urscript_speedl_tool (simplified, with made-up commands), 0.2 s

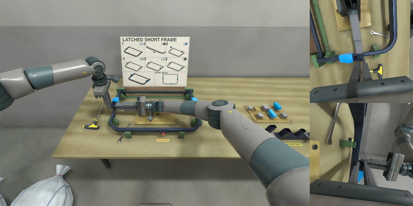R -218 557 522, -100 0 0, 0 -100 -1, 16. L -269 550 521, 0 100 0, 0 0 -100, 8. Base. Head 0 45. Camera 639, 0 71 70, 100 0 0

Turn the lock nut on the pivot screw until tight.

right: speedl(in_tool([-0.002, 0.003, 0.000, 0.01, 0.00, 1.08]), a=5)
right: rq_move(255)
left: speedl(in_tool([0.000, 0.000, 0.000, 0.00, 0.00, 0.00]), a=5)
left: rq_move(255)
set_base([0.000, 0.000, 0.00])
set_head([0.00, 0.00])
